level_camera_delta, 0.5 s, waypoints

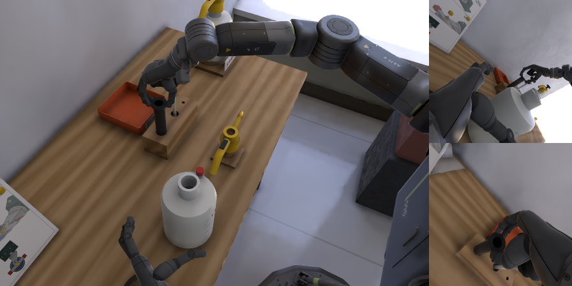R -106 632 644, 0 100 -1, -99 0 17, 35, tips 15 21 124, 24 71 125, 6 70 125, -10 40 59, -21 41 54. L -54 670 301, 40 0 92, 92 0 -40, 96, tips 15 36 106, 21 -130 107, 4 -131 108, -12 -130 105, -31 -125 83. Base. Camera 821, 5 78 63, 100 -6 0

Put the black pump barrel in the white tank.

R500458500500500500485t501517496i499490498m500491498r500501497l500500498 L500500500t500499500i500500500m500500500r500500500l500500500 B500500500
